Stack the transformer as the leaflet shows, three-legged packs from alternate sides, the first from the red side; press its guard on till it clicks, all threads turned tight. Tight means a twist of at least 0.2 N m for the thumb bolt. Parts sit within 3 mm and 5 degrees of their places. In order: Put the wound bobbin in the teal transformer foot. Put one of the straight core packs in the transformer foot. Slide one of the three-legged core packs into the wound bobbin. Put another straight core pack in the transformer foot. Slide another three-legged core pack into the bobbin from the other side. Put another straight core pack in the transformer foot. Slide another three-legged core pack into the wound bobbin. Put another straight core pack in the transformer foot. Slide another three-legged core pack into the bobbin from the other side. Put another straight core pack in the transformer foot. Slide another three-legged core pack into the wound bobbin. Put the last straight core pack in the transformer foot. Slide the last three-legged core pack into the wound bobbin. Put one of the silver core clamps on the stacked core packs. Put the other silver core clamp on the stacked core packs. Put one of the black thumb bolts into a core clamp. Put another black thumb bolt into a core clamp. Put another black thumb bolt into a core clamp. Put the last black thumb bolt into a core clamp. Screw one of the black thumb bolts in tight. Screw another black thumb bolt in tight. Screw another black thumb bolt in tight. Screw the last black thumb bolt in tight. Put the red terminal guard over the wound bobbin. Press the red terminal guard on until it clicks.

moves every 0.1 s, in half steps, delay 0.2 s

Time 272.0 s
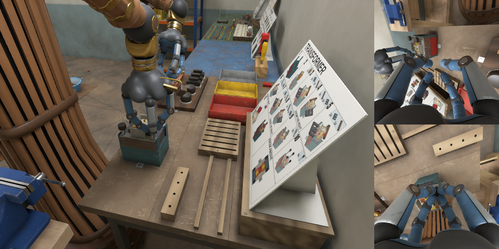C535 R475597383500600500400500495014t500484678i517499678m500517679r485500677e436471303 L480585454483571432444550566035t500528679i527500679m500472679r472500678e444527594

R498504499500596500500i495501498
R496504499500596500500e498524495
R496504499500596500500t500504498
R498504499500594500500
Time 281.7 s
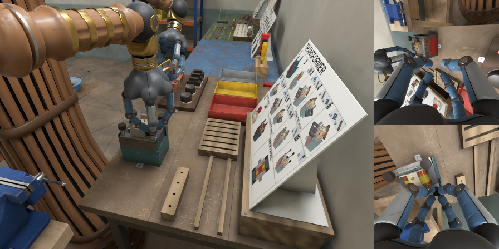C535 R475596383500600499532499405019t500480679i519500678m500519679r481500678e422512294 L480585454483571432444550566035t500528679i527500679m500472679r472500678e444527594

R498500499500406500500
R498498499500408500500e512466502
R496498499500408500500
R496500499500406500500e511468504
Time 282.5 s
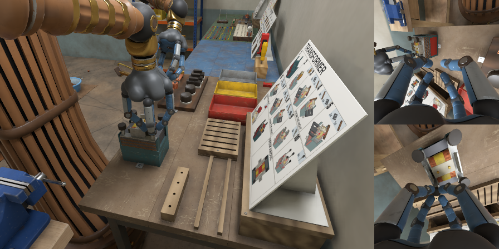C535 R475596383500600500595500532020t500480679i520500679m500520679r480500679e428493296 L480585454483571432444550566035t500528679i527500679m500472679r472500678e444527594

R496498499500406500500e510474508
R496498499500406500500
R498500499500406500500e513472511
R498500499500408500500
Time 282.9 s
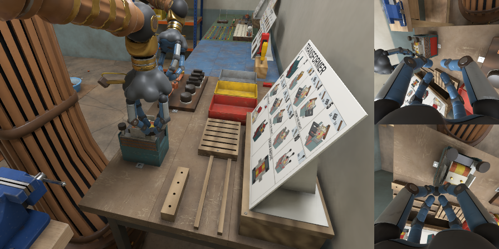C535 R475596383500600500557500582020t500480679i520500679m500520679r480500679e430488296 L480585454483571432444550566035t500528679i527500679m500472679r472500678e444527594

R498498499500408500500
R496498499500406500500e509478510
R496498499500406500500
R496498499500406500500e509476510
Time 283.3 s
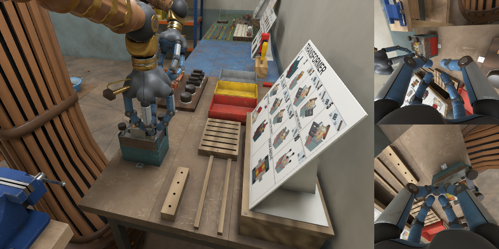C535 R475596383500600500489500599020t500480679i520500679m500520679r480500679e432483298 L480585454483571432444550566035t500528679i527500679m500472679r472500678e444527594

R498498499500406500500
R499500497500406500500e511480512
R496500499500408500500t500502500i499500500m500499500r501500500
R498502499500426500500t500505500i495500500m500495500r505500500
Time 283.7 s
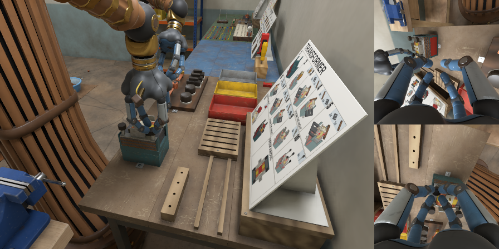C535 R475596383500600500419500559020t500480679i520500679m500520679r480500679e434476301 L480585454483571432444550566035t500528679i527500679m500472679r472500678e444527594

R498508499500454500500t500505500e508498507
R496506499501508498500t500502499i498500499m500498499r502500499e503506503
R496504499501562498500t500505497i493499496m501493496r506500496e496520494
R496506499500590500500m500493495
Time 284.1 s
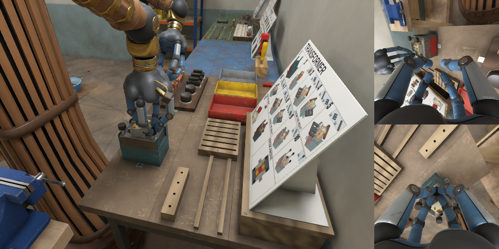C535 R475597383500600500401500517015t500483679i518501679m500517679r482500679e436474302 L480585454483571432444550566035t500528679i527500679m500472679r472500678e444527594

R497504497500596500500m500494496r504500497e494526492
R496504499500598500500i494501496r502500499
R496504499500598500500e493532491
R496504499501596498500i494501497m500495498
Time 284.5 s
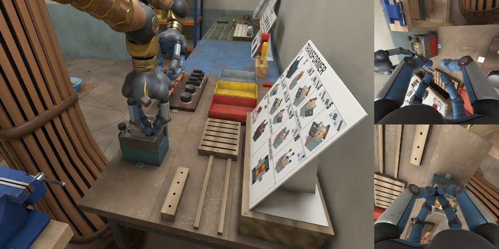C535 R475597383500600499433500574013t500484679i517500678m500516677r485500677e434479300 L480585454483571432444550566035t500528679i527500679m500472679r472500678e444527594

R496504499501596498500e491528490
R498506499502598501500t500504497i496501498r502499499
R498506499502598501500t500504498i495500498m500495498r504500498e493534495
R498506499500596500500
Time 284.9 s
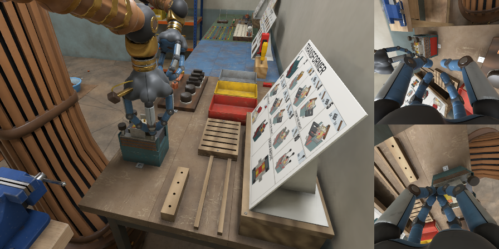C535 R475597383501600500491500600011t500484678i515500677m500515677r485500677e432483298 L480585454483571432444550566035t500528679i527500679m500472679r472500678e444527594

R496506499500596500500
R496506499500596500500t500504498i494501498m499495498r505500498e491536495
R496506499500596500500t500505498i493501497m500493497r506500497
R496506499500598500500t500505497i492501496m500492496r508500496e489536494
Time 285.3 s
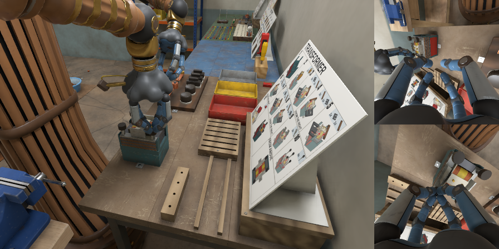C535 R475597383500600500559500581009t500486678i514499677m500514677r485500677e430490296 L480585454483571432444550566035t500528679i527500679m500472679r472500678e444527594

R496506499500598500500t500505497i492501495m500491495r509500495
R496508499500596500500t500505497i491501494m500490494r510499494e489540496
R496506499501596498500t500505497i489501494m500489494r511499494e487538495
R496506499501596498500t500506497i488501493m500488493r512499493
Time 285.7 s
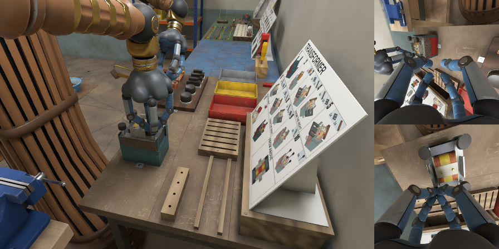C535 R475597383500600500599500512006t500488676i514499677m500514677r485501677e427499295 L480585454483571432444550566035t500528679i527500679m500472679r472500678e444527594

R496506499500598500500t500507496i487501492m500487492r514499492e487548500
R496506499502598501500i486501491m500486491e485544499
R496506499500598500500t500508495i485501491m500484490r516499491
R496506499500600500500t500509495i484501490r517499490e485546501
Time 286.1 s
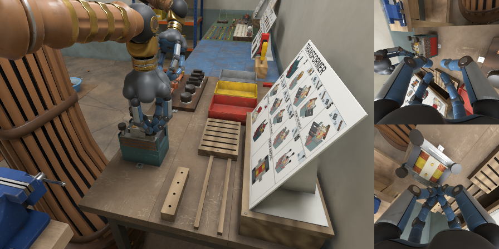C535 R475597383500600500582500442006t500488676i514499677m500514677r485501677e424507294 L480585454483571432444550566035t500528679i527500679m500472679r472500678e444527594

R496506501501602498500t500510494i483501489m500482489r518499489
R496506501501600498500i482501488m500481488r519499488e483550505
R496506501500570500500t500511493i481501487m500480487r520499487
R496506501500530500500t500512492i480501486m500479486r521499486
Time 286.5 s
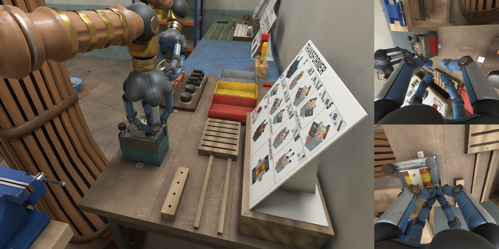C535 R475597383500600500520500402006t500488676i514499677m500514677r485501677e420517295 L480585454483571432444550566035t500528679i527500679m500472679r472500678e444527594

Rt500513492i479501486m500478485r522499486
Rt500513491i478501485m500477484r523499485
Rt500514491i477501484m500476484r524499484
R497502501500512500500t500511493i481501487m500480487r520499487
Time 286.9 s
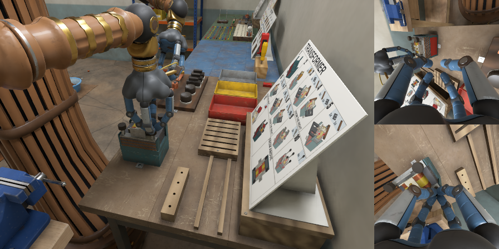C535 R475597383500600500499500400006t500488676i514499677m500514677r485501677e420518295 L480585454483571432444550566035t500528679i527500679m500472679r472500678e444527594

R497496501500526500500t500502498i492501495m500492495r509499495
R496494501502496501500t500494502i503501501m500503501r498499501e501494498
R496494501503442499500t500492503i506501502m500506502r495499502e510468497
R497496501501410498500i507501502m500507502r494500502
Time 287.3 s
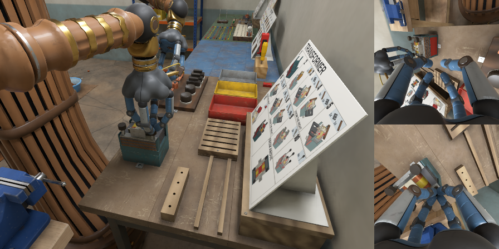C535 R475597383500600500491500400006t500488676i514499677m500514677r485500677e420520295 L480585453483571432444550566035t500528679i527500679m500472679r472500678e444527594

R498498499500402500500i505500502e517458500
R499498497500402500500i502500501m500502501r498500501
R499500497500404500500e515462501
R496500499500406500500i499500500
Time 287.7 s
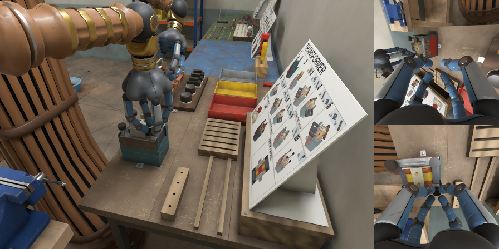C535 R475596383500600500562500422020t500480679i520500679m500520679r480500679e423509294 L480585454483571432444550566035t500528679i527500679m500472679r472500678e444527594

R496498499500406500500e513460500
R498498499500406500500
R498498499500406500500e513466505
R496500499501408503500
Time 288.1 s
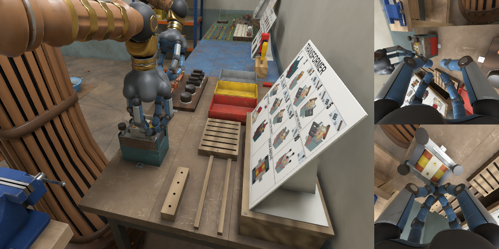C535 R475596383501600500597499475021t500480679i520500679m500520679r480500679e425503294 L480585454483571432444550566035t500528679i527500679m500472679r472500678e444527594

R496498499500408500500e513468506
R498498499500406500500
R499498497500406500500e511470506
R498500499500406500500
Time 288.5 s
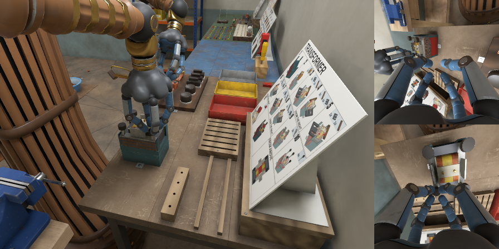C535 R475596383500600499589500545021t500480679i520500679m500520679r480500679e428495295 L480585454483571432444550566035t500528679i527500679m500472679r472500678e444527594

R496500499500406500500e512472508
R496498499500406500500
R498496499500406500500e510472508
R496500499500406500500
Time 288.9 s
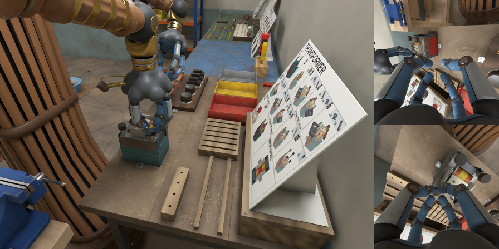C535 R475596383500600500528500596021t500480679i520500679m500520679r480500679e430487297 L480585454483571432444550566035t500528679i527500679m500472679r472500678e444527594

R496500499500406500500e511472510
R496498499500408500500
R499498497500408500500
R498500499500406500500e509480510
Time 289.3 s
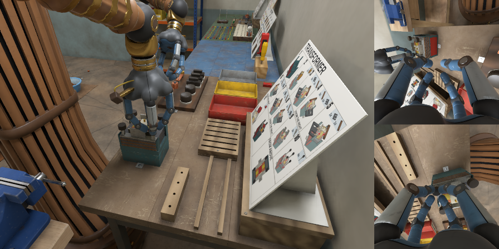C535 R475596383500600500465500594021t500480679i520500679m500520679r480500679e432482298 L480585454483571432444550566035t500528679i527500679m500472679r472500678e444527594

R498498499500406500500
R496498499500406500500t500501500i499500500m500498500r501500500e511476512
R496502499500422500500t500503499i497500499m500497499r503500499
R499508497500446500500t500508496i489500494m500488494r511500494
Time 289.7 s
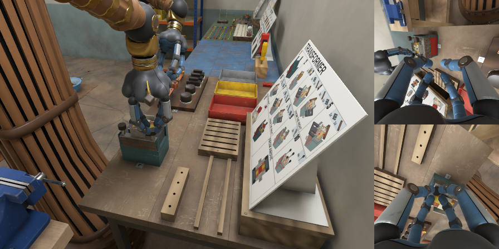C535 R475596383500600500408500539020t500480679i519500679m500520680r480500679e434476301 L480585454483571432444550566035t500528679i527500679m500472679r472500678e444527594

R498508499500496500500t500503500i497500500m500496500r503500500
R496504499501554498500t500504498i494500497m500493496r505500497e496518494
R496504499501586498500r503500498
R498504499500596500500m500494496e494528492
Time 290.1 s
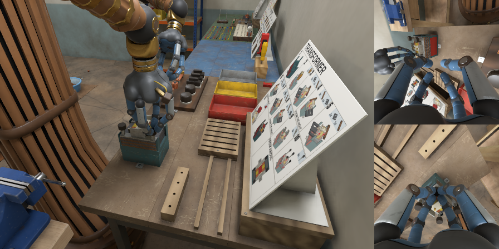C535 R475597383500600500404500527014t500483679i517500678m500517679r484500678e435476301 L480585454483571432444550566035t500528679i527500679m500472679r472500678e444527594

R498504499500598500500r503500499
R498504499500596500500e491530489
R496504499500596500500
R496504499500598500500e494528494
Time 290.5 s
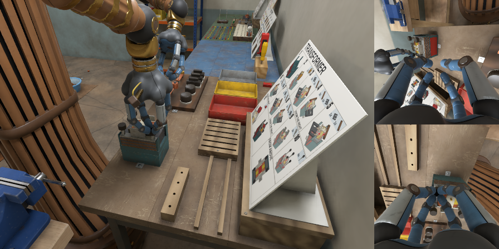C535 R475597383500600500452500588012t500484678i516500678m500515677r485500677e433482299 L480585454483571432444550566035t500528679i527500679m500472679r472500678e444527594

R496506499501598498500r504500498
R497506497501596498500
R497506497502596501500t500503498i494501497m500495497r505500497e488536492
R496506499502598501500t500504498i493501497m499494497r506499497
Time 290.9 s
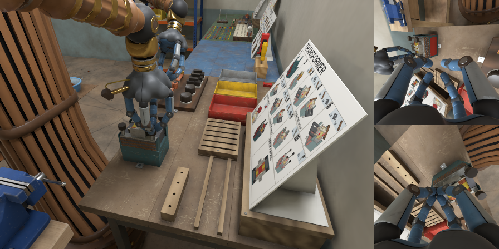C535 R475597383501600500514500599009t500485677i515499677m500514676r485500677e431486297 L480585454483571432444550566035t500528679i527500679m500472679r472500678e444526594

R496506499500598500500i492501496m499492496r507499496e492538497
R496506499500596500500t500504498i491501495r508499495
R496506499500596500500t500504498i490501495m500490495r510499495e491538497
R496506499500596500500t500505498i489501494m500489494r511499494
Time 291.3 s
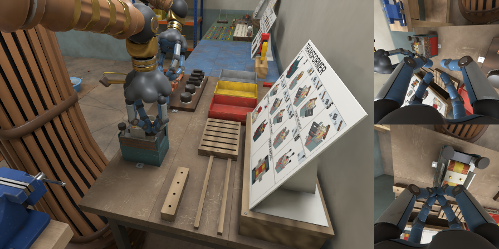C535 R475597383500600500582500557007t500487676i514499677m500513677r485501677e428495295 L480585454483571432444550566035t500528679i527500679m500472679r472500678e444527594

R496506499500596500500t500505497i488501493m500488493r512499493e489538496
R496506499500598500500t500506496i487501492m500487492r513499492
R496506499500598500500t500507496i486501492m500486492r514499492e485542495
R496506499503598499500i485501491m500485491r515499491
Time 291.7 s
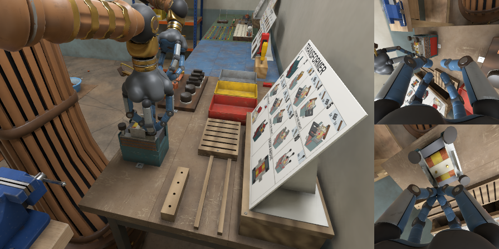C535 R475597383500600499599500488007t500487676i514499677m500513677r485501677e426503295 L480585454483571432444550566035t500528679i527500679m500472679r472500678e444527594

R496506499501600498500t500508495i484501490m499484490r516499490e485548501
R496506501500602500500t500509494i483501489m499483489r517499489e489542502
R496506501502602501500t500510494i482501488m499482488r519499488
R496506501502600501500t500511494i481501488m499481488e483552505
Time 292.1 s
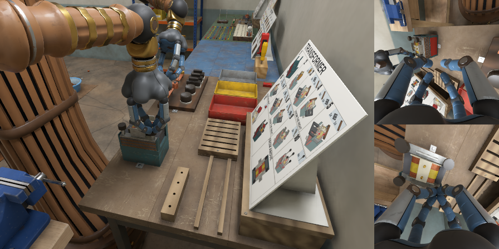C535 R475597383500600499571499430006t500487676i514499677m501513677r485501677e423509294 L480585454483571432444550566035t500528679i527500679m500472679r472500678e444527594

R496506501500600500500t500511493i479501487m499480487r521499487
R496506501500576500500t500512493i478501486m499479486r522499486
R497506501500534500500t500513492i477501485m499478485r523499485
Rt500513491i476501484m499477484r524499484
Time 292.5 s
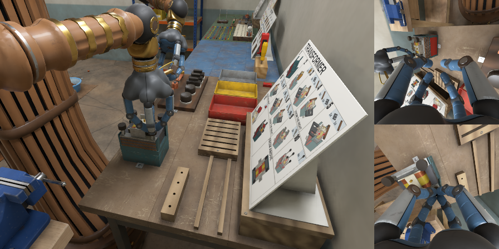C535 R475597382500600500502500400006t500488676i514499677m501513677r485501677e419521295 L480585454483571432444550566035t500528679i527500679m500472679r472500678e444527594

Rt500514491i475501483m499475483r525499483
Rt500515490i475501482m499475482
R497502501501512498500t500512492i478501485m499478485r522499485e499502502
R497496501501526498500t500504497i489501493m499490493r511499493
R497494501500500500500t500495502i502501500m499502500r499499500
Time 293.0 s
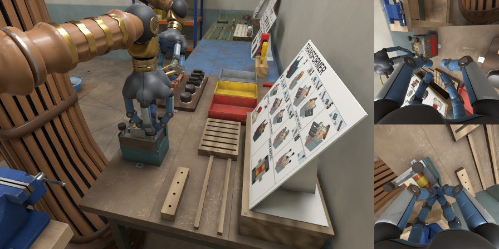C535 R475597383500600499498499400006t500488676i514499677m501513677r485501677e419521295 L480585454483571432444550566035t500528679i527500679m500472679r472500678e444527594

R497494501502446501500t500493503i506501502m499506502r495499502e511472498
R497494501502412501500t500492504i507501503m500507503r494499503
R496496499500402500500i505500502e517452495
R496498499500402500500t500499501r498500501
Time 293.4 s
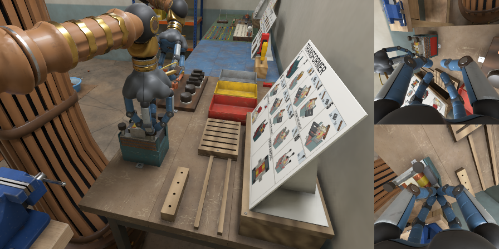C535 R475596383500600500509500400012t500484677i515500677m500515677r485500677e420519295 L480585453483571432444550566035t500528679i527500679m500472679r472500678e444527594

R499498497500402500500e514456496
R498500499500402500500m500500499
R498498499502404501500t500500499e513462500
R496498499502406501500
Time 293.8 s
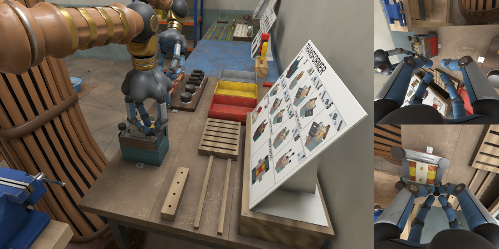C535 R475596383500600499575499434021t500480680i520500679m500520679r480500679e423509294 L480585454483571432444550566035t500528679i527500679m500472679r472500678e444527594

R497498497500406500500m500500501e512464502
R496500499500406500500m500500501
R498500499500406500500e513464505
R498498499500406500500
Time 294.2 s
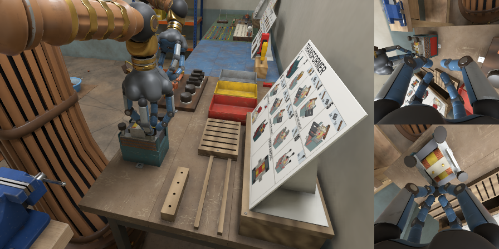C535 R475596383500600500600500502020t500480679i520500679m500520678r480500679e426501294 L480585454483571432444550566035t500528679i527500679m500472679r472500678e444527594

R498498499500408500500
R496500499500408500500e511472506
R496498499500406500500
R498498499500406500500e511470506
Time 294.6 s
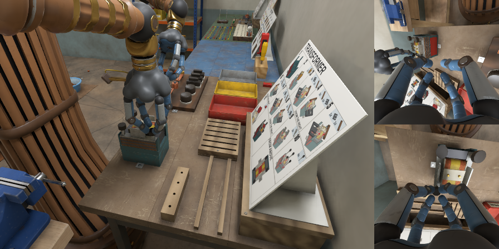C535 R475596383500600500568500574020t500480679i520500679m500520679r480500679e429492296 L480585454483571432444550566035t500528679i527500679m500472679r472500678e444527594

R498498499500406500500
R498498499500406500500e510474508
R496500499500406500500
R496500499500406500500e511474510
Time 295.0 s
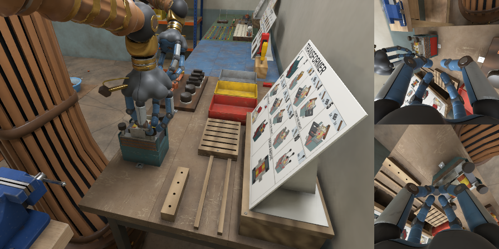C535 R475596383500600500510500599020t500480679i520500679m500520679r480500679e430487297 L480585454483571432444550566035t500528679i527500679m500472679r472500678e444527594

R496498499500406500500
R499498497500406500500
R496500499500408500500e509480510
R498498499500408500500i499500500m500499500r501500500
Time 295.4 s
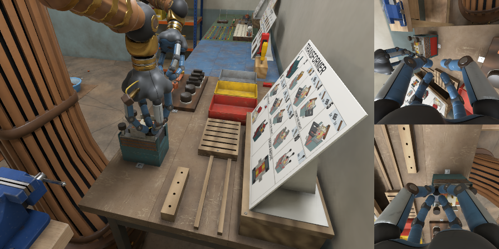C535 R475596383500600500441500581020t500480679i520500679m500520679r480500679e432481299 L480585454483571432444550566035t500528679i527500679m500472679r472500678e444527594

R499502497500422500500t500504500i495500500m500495500r505500500e509482510
R496510499500446500500
R496508499500494500500t500502500i498500499m500498499r502500499
R498504499501554498500t500504497i492500495m500492495r508501495
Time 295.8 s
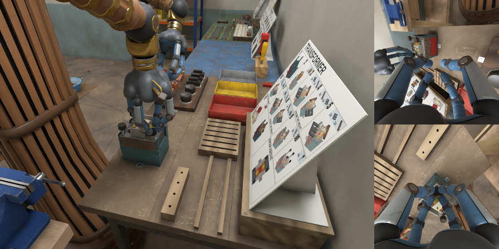C535 R475597383500600500402500522016t500482679i518500679m500518680r482500679e435476301 L480585454483571432444550566035t500528679i527500679m500472679r472500678e444527594

R499506497501588498500e493528491
R496504499500596500500r507500496
R498504499500596500500i493500497m500493497e496526494
R498504499500596500500r506500497
